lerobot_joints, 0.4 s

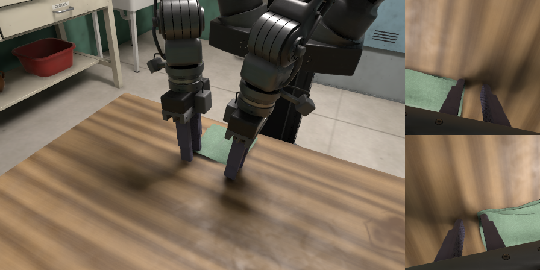R joints -3 55 12 83 -33 47 -58, 589 -49 770, 4 12 -99, -100 0 -4, 30. L joints -17 55 -9 84 -9 42 -72, 589 50 767, 5 -12 -99, 100 0 5, 30. Torso joints 517. Camera 1018 168 1174, -73 -33 -60, -44 90 4
{"right_j1.pos": -2.5, "right_j2.pos": 55.0, "right_j3.pos": 12.0, "right_j4.pos": 83.2, "right_j5.pos": -32.6, "right_j6.pos": 46.9, "right_j7.pos": -57.7, "right_grip.pos": 27, "left_j1.pos": -17.3, "left_j2.pos": 54.8, "left_j3.pos": -9.4, "left_j4.pos": 83.7, "left_j5.pos": -8.9, "left_j6.pos": 41.9, "left_j7.pos": -72.4, "left_grip.pos": 27, "t1.pos": 517.1}

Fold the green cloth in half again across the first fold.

{"right_j1.pos": -3.5, "right_j2.pos": 46.2, "right_j3.pos": 7.5, "right_j4.pos": 94.0, "right_j5.pos": -30.4, "right_j6.pos": 38.4, "right_j7.pos": -41.6, "right_grip.pos": 51, "left_j1.pos": -17.8, "left_j2.pos": 53.5, "left_j3.pos": -9.2, "left_j4.pos": 83.4, "left_j5.pos": -8.9, "left_j6.pos": 43.8, "left_j7.pos": -72.2, "left_grip.pos": 36, "t1.pos": 517.1}
